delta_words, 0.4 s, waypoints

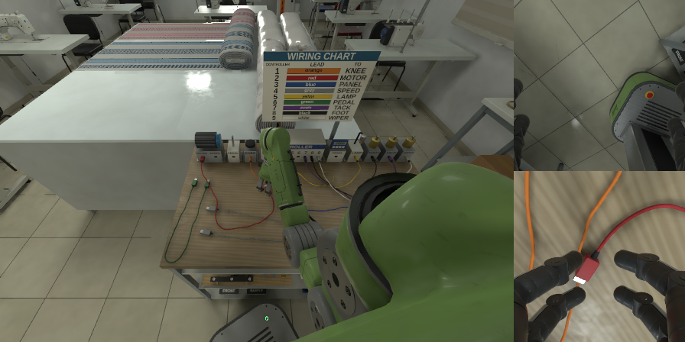R 46 660 473, -3 100 2, -51 0 -86, 26, tips 19 -21 147, 18 21 147, -18 21 147, -18 -21 147. L -568 688 -95, 0 100 0, 61 1 79, 126, tips 18 74 147, 18 -74 147, -18 -74 147, -18 74 147. Base. Head -30 50. Camera 715, 0 76 65, 100 0 0

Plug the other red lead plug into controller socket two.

R left 1 tipaway 0 open 1t500500500i500501500m500500500r500500500 L left 2 down 1 tipaway 0 B485472500
